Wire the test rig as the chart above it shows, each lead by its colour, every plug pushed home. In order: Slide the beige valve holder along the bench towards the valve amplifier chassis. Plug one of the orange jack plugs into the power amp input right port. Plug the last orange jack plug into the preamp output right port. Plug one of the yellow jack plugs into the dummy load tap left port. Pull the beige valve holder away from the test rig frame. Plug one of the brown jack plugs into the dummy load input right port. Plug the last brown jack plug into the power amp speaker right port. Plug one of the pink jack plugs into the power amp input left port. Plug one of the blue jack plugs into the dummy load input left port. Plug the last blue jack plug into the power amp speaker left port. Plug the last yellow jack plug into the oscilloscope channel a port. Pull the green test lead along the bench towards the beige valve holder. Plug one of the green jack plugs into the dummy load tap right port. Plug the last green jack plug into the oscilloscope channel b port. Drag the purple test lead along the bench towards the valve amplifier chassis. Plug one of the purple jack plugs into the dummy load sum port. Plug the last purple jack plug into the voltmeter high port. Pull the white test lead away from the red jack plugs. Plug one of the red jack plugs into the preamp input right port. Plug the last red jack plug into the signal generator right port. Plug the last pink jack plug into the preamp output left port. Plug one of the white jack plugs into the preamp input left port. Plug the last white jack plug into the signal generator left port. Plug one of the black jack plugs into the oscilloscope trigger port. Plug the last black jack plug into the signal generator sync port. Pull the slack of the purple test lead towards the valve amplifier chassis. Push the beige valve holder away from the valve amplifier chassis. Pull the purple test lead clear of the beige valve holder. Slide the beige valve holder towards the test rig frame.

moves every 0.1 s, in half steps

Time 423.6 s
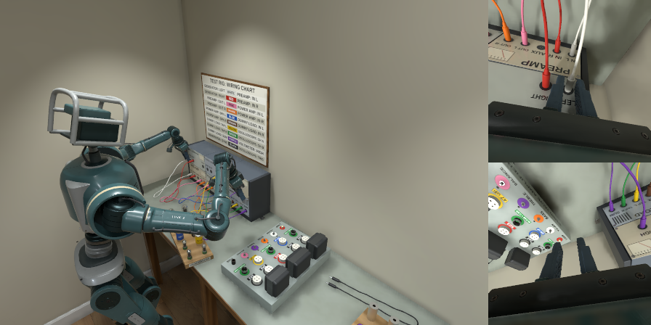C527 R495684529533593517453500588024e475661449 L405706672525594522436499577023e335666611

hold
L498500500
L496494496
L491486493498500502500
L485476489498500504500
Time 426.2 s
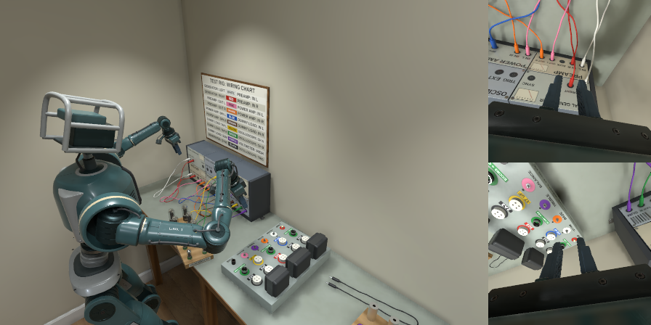C527 R498684513533593517454501589024e477661433 L398685648522596519437499578025e327656597

B497478495
L502496496 B497478495
B498483496
B499491498
B500494499
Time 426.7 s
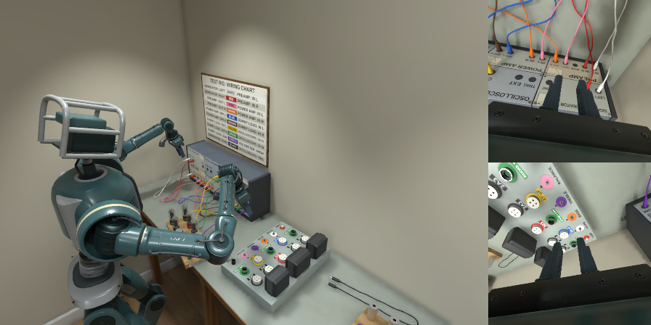C527 R503684501533593516455500590024e480661423 L405685638522596519438499579025e333657589

B501490498
B501482496
B500478495
B500479496
B500487497
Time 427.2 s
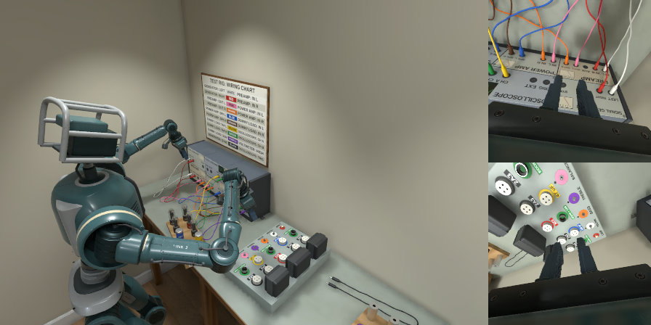C527 R508684492534593516457500590024e484661413 L412685630523596519439499579025e339657582

B501494499
B501493499
B502486497
B504478495
B505473494
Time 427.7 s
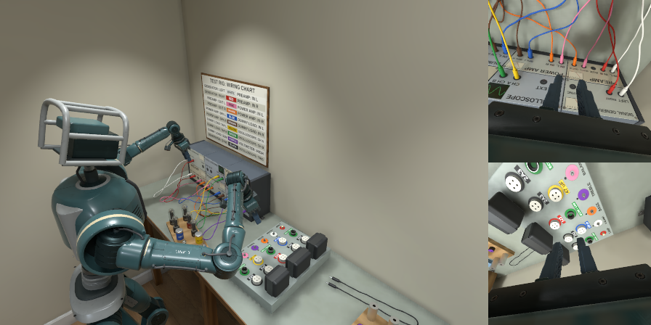C527 R512684485534593515457501591024e488661407 L418685624523596518440499580025e345657577

B504473494
B503478495
B502485497
B501494499
B501498500
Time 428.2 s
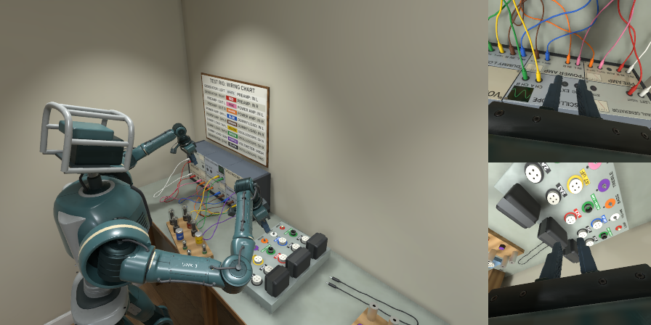C527 R519684474534593515459500591024e494661397 L428685615523596518441499581025e353657569

B502496499
B504490498
B505486497
B506482496
B508479495
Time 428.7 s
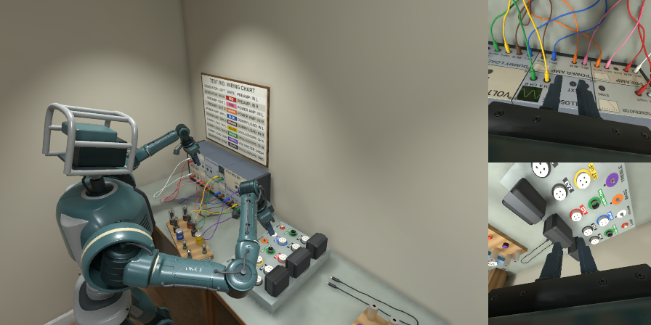C527 R524684469534593515460501592024e498661392 L433685611523596518442499581025e359657565

B509475494
B510472493
B511470493
B511468493
B512465492
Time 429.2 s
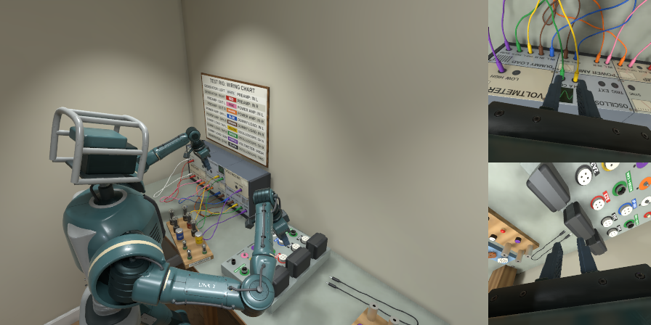C527 R537684455535593514462501593024e509661377 L450685598524596517444499583025e374657554

B513464492
B513463492
B513463492
B513463491
B513463491
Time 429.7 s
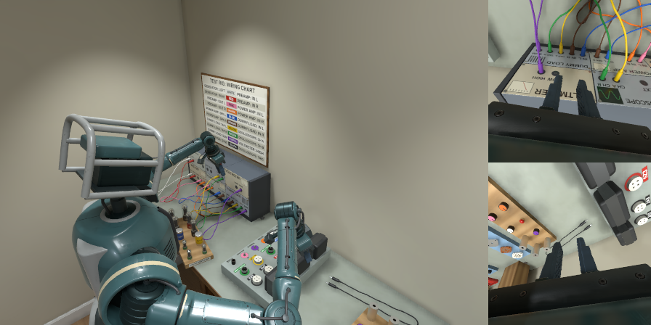C527 R553684434535593513465500594024e523661358 L471685580524596516447499585025e393657539

B513463492
B513464492
B512466492
B511468493
B511471493
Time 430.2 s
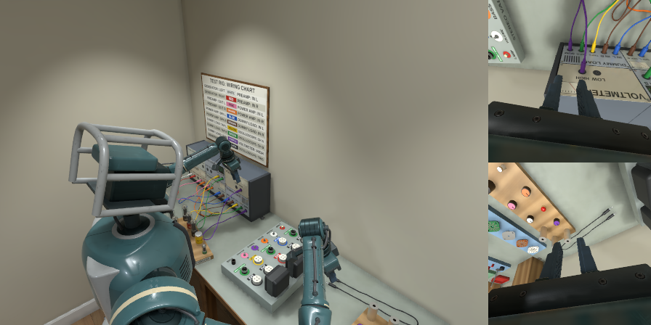C527 R568684415535593512468500595024e535661340 L490685563525596516449499586025e412657524

B510473494
B508476495
B507480495
B506484496
B505487497
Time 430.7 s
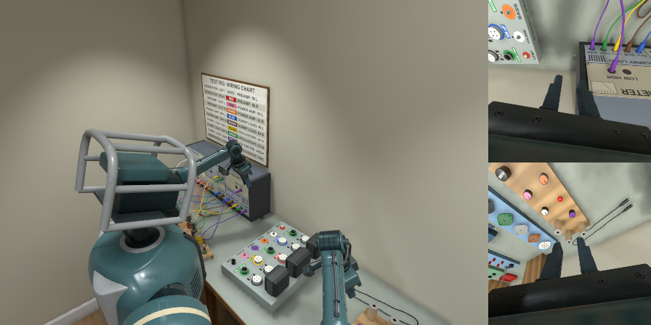C527 R577684402536593511470500595024e543661327 L502685552525596515451499587025e423657515

B504490498
B502495499
hold
hold
hold
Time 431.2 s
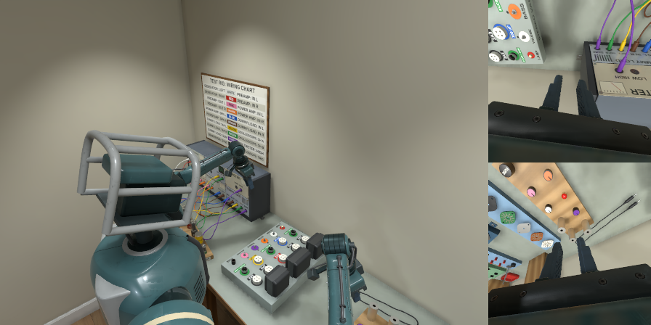C527 R579684400536593511470500595024e545661325 L505685550525596515451499587025e425657513

hold
hold
B501498499
B503494498
B505488497
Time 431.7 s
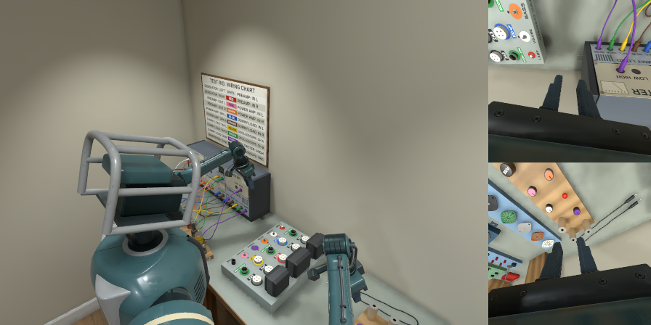C527 R580684399536593510470501596024e545661324 L506685549525596515452499588025e427657512

B508483495
B510478493
B512474492
B513471491
B514468490
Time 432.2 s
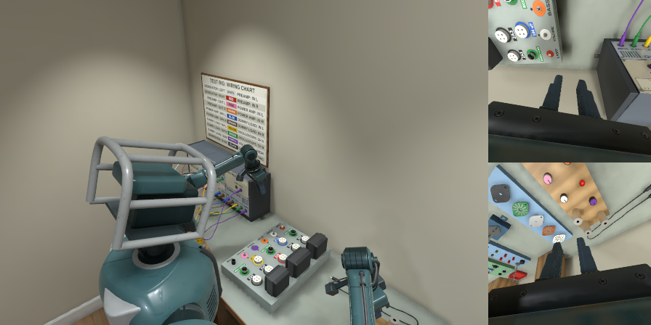C527 R590684385536593510473501596024e553661311 L520685537526596514454499589025e440657502

B515466490
B516465490
B516464489
B515464489
B515466489
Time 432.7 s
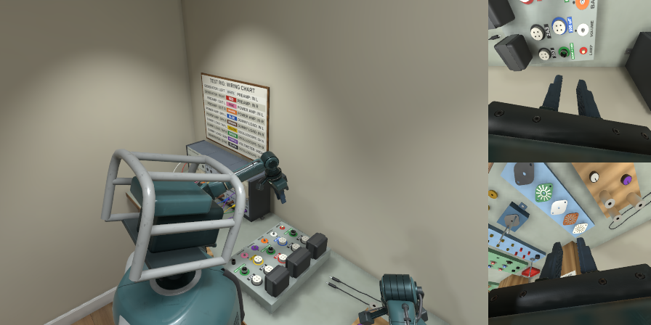C527 R605684363536593508477500597024e565661291 L541685518526596513458499591025e460657487

B515467490
B514470491
B512473492
B510477493
B508481494
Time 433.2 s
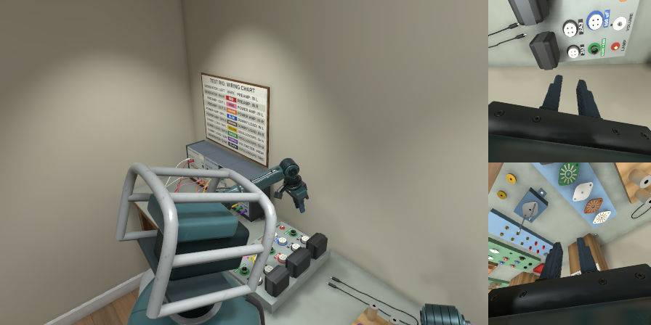C527 R616684345536593507480500598024e574661274 L558685502527596512461499592025e475657473

B506486495
B504491497
hold
hold
hold
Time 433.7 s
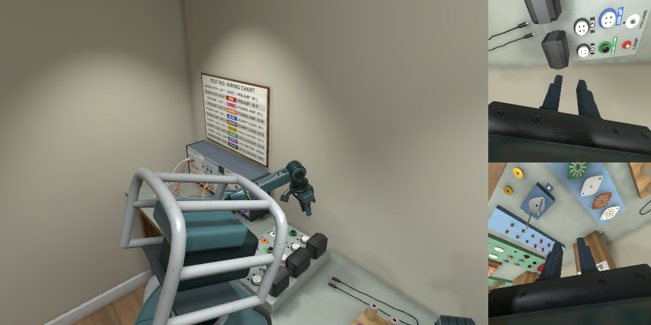C527 R619684340537593507481500598024e577661270 L563685497527596512462499592025e480657470

hold
hold
hold
hold
L502504496500494500500
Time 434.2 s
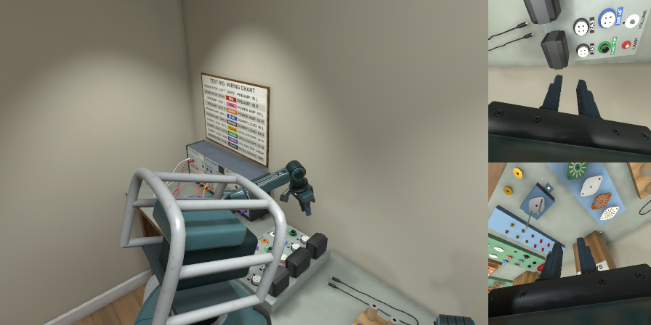C527 R619684340537593507481500598024e577661270 L563685497527596512461499592025e479657470

L505508491500488500500
L509514485498480502500
L512520481498472504500
L516524478498468504500
L514524477498466502500
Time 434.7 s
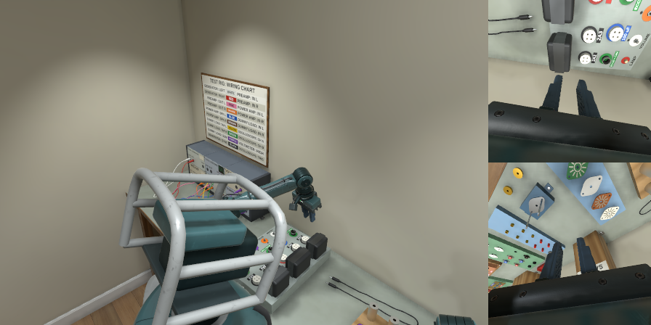C527 R619684340537593507481500598024e577661270 L566690493521596517440499580025e483659469

L514524475496466502500
L514524475496466502500
L516524474496464502500
L516526474496464502500
L514526475496466502500
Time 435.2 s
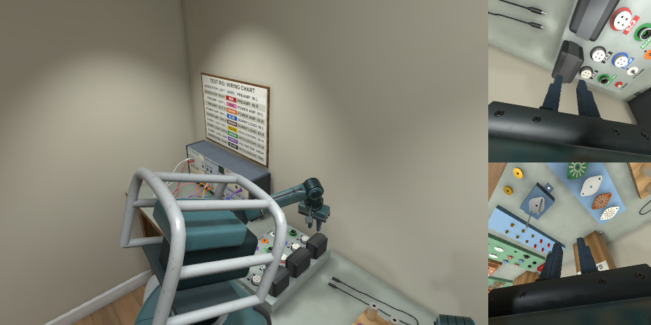C527 R619684340537593507481500598024e577661270 L570697485513597520417500556025e490665466

L514524475496466502500
L516524474498466502500
L516526474498466502503
L514526475496466500500
L514524475496466500500
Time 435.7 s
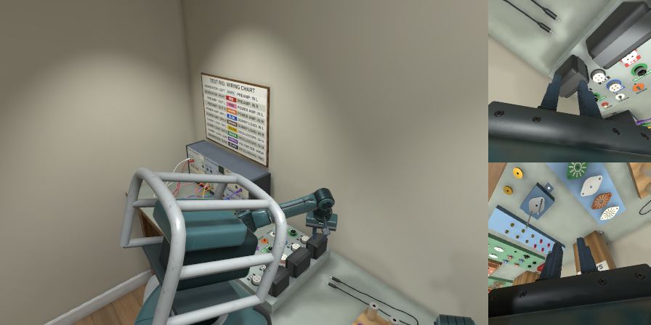C527 R619684340537593507481500598024e577661270 L574703478505598520403500526028e498670462

L514524473496464500500
L516524472496464500500
L516524474496466500500
L516524472496466500500
L514524473496466500500
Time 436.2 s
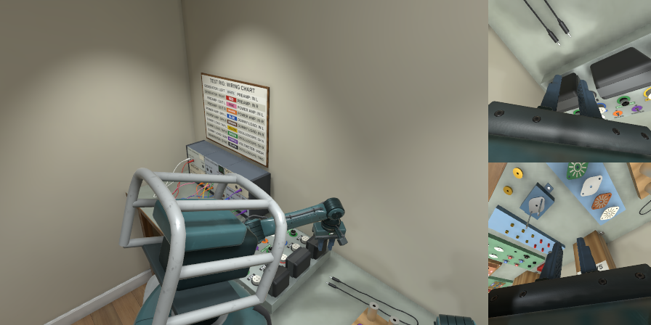C527 R619684340537593507481500598024e577661270 L578710471498599517400500492028e505675457

L516524472496466500500
L516524474496466498500
L516524472498466498500
L516526472498466500500
L516526472496464498500e518510482
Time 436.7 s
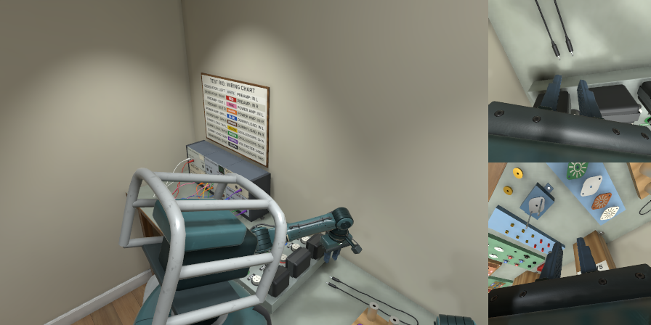C527 R619684340537593507481500598024e577661270 L582717463494599512408500460028e512679451

L516524474496464498500
L516524474498466498500
L516530474498472498500
L512540481498478498500
L507552489500484498500
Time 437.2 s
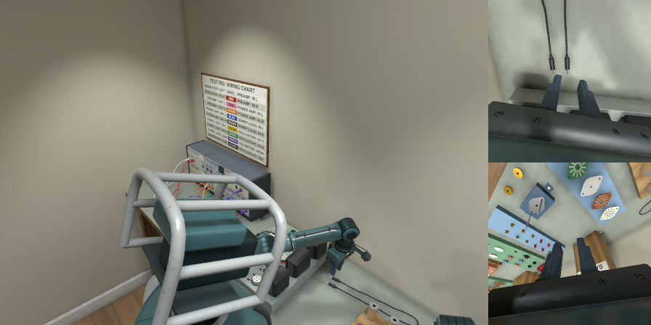C527 R619684340537593507481500598024e577661270 L586726457493599508423500436028e516682446

L502556496
L500546498500498500500
L500532498
L500516500
hold
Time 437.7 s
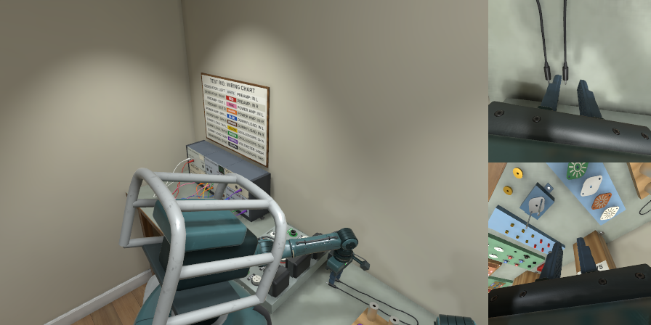C527 R619684340537593507481500598024e577661270 L586735457493599508424500435028e515686443

hold
L499512506500502500500
L499526512500504500500
L497538514500506500500
L497544516500506500500
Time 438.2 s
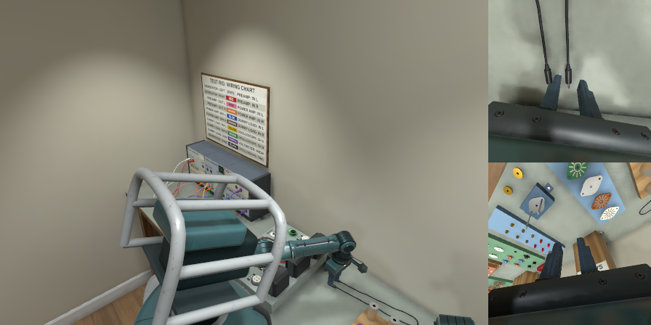C527 R619684340537593507481500598024e577661270 L586741459493599508422500437028e515686443

L497540510500504500500
L500532504
L500524500
L500516500
hold
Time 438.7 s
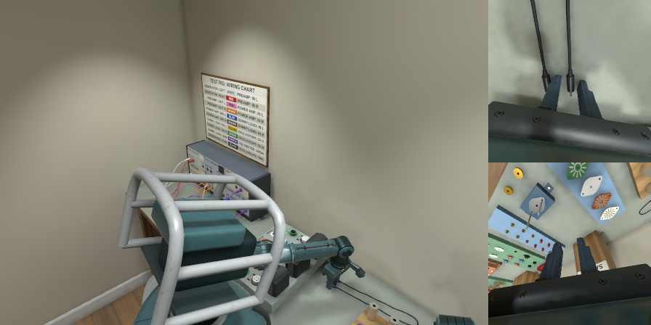C527 R619684339537593507481500598024e577661270 L586747460494599508421500438027e516688441

L500514500500500500473
hold
hold
hold
hold
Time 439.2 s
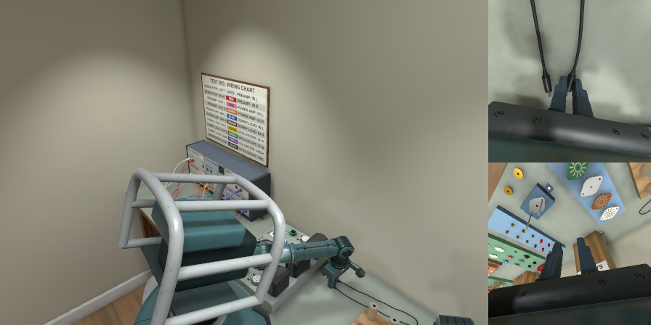C527 R619684339537593507481500598024e577661270 L586747460494599508421500438011e516688441

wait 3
L500504500
L500490500
L504468496
L505446493
L505434493e503478516
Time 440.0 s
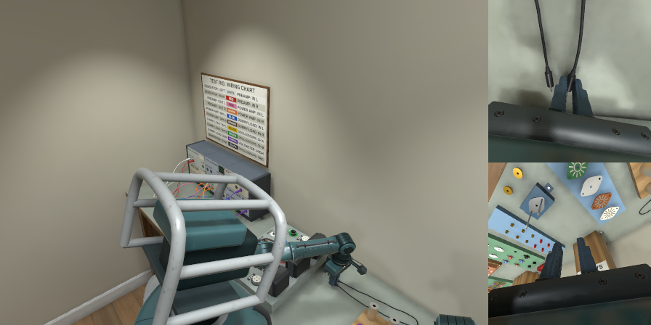C527 R619684340537593507481500598024e577661270 L587740459494599509421501438011e515687442

L504430496
L500428498500502502500
R500498496 L496430500500506502500
R501496492500500498500 L492444503502514504500
R501492490 L486460505507522505500
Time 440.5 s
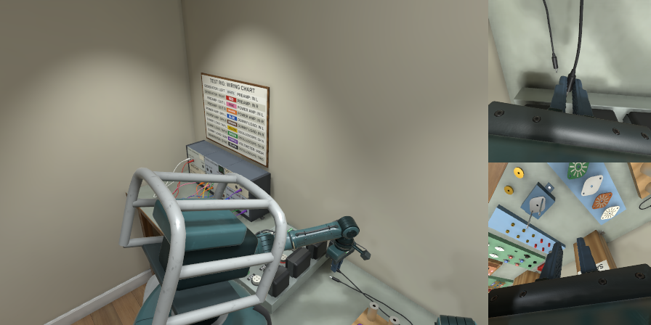C527 R619683339537593506481501598024e576660269 L586722459493599510418500443011e516681447

R501490488502498498500 L480472506511528505500
R501488484502498496500 L479480508511532505500
R500490482 L477484508511534507500
R501490484500498498500 L479484508513534505500
R501488484500498496500 L481484508512532503500
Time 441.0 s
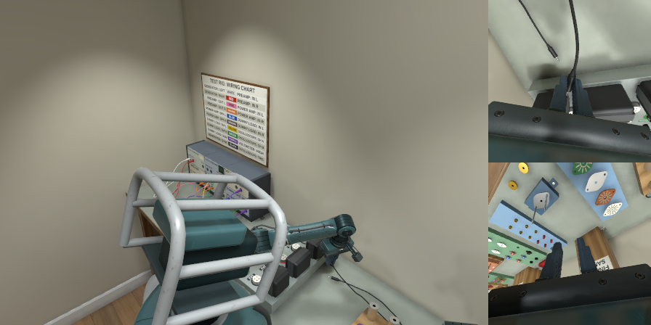C527 R620680335539592508480500598024e576660265 L580716461493597523405500470011e510680451

R501488484 L481482508512532503500
R503488484502500498500 L479482508512534503500
R503488484502498496500 L481482508512534503500
R501490484 L483482508514532501500
R501490484500498498503 L483484508514532501500e464482525
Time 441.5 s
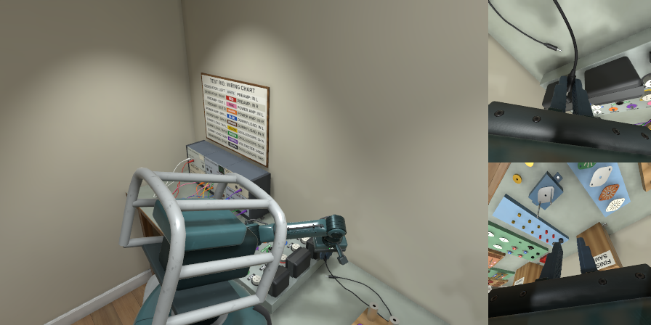C527 R620677330542590509479500598024e575659260 L575711463501593536400500501011e502678457

R501488484502500496500 L481484508512532499500
R501488484502500496500 L483480508512532499500
R501490484 L482480506512532497500
R503490484500498498500 L484482505512534497500
R503488484502498496500 L485482507512534495500
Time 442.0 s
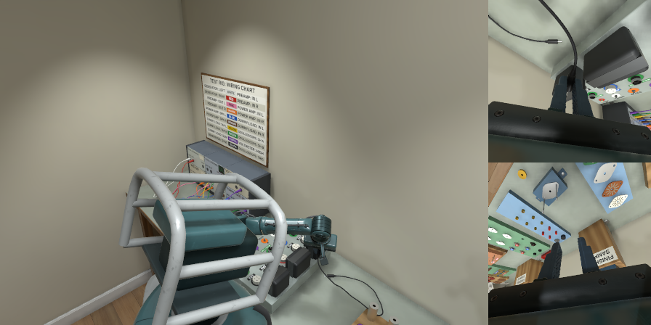C527 R620674326545589510478500597027e573658256 L570706465515588544405500533011e491672463

R503488484502498496500 L482482506514532495500
R501488484 L482482504512532495500
R501488484500500496500 L484482505511534493500
R501490484500498496500 L486482505511532493500
R501490486502498498500 L486482503509528493500
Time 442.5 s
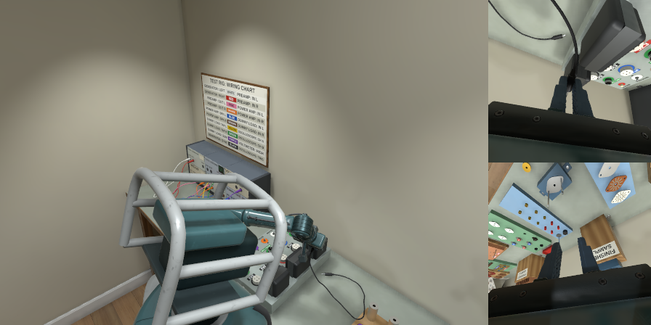C527 R621671321548587511476500597027e572657251 L565702466535581546420500560011e476663468

R501494490 L490486501506522495500
R501496494500500498500 L494492501504514498500
L498498500502506498500
hold
hold
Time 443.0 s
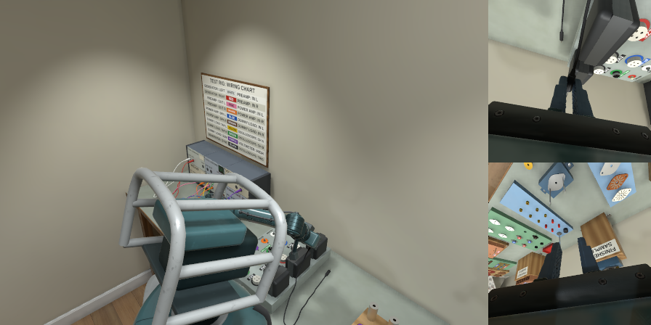C527 R621670320549586512476500597027e571657250 L564700466543579544428500569011e470657470

L500500500500500500500
hold
L500498502
R498500500 L497496510496502502500
L492490523495502507500
R496500500 L486484541489502511500
